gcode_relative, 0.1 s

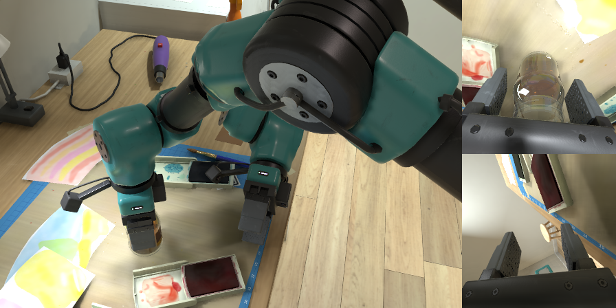R 517 41 817, -4 91 -41, 1 -41 -91, 56. L 707 83 812, 0 0 -100, 54 -84 0, 80. Camera 386 549 1434, 24 -72 -65, -95 -32 1

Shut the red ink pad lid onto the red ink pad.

T2 G91 G1 X-3.5 Y-2.3 Z5.6 A0.0 B0.0 C0.0 S93.9
